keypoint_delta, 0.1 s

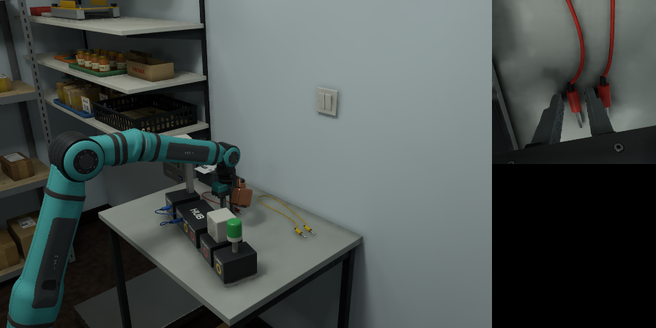R -80 797 1480, 1 100 -1, 78 0 63, 27. Base. Camera 816, -1 38 92, 100 2 0

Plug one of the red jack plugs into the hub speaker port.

R500503500 B500500500
